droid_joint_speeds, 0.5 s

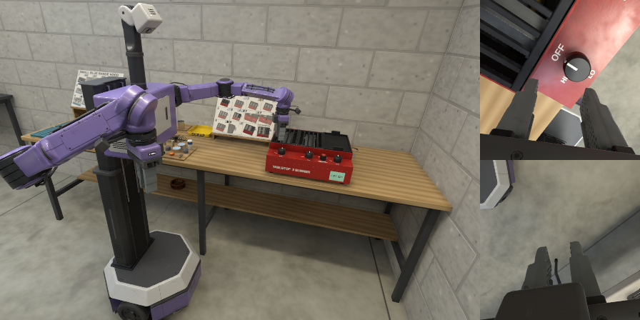R joints 125 101 84 120 -9 -162 39, 336 -460 315, 0 0 -100, 82 -58 0, 24. L joints 98 41 81 63 -48 -109 -105, 628 325 203, 0 0 -100, 33 -94 0, 48. Torso joints 696. Base. Camera 682 -988 682, -18 88 -43, 98 21 4

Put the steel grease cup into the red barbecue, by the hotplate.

[0.00, 0.00, -0.01, -0.01, 0.00, 0.00, -0.01, 0.75, 0.35, 0.79, -0.21, 0.82, 0.05, -0.12, 0.67, 0.49, 0.000, 0.000, 0.000, 0.000]
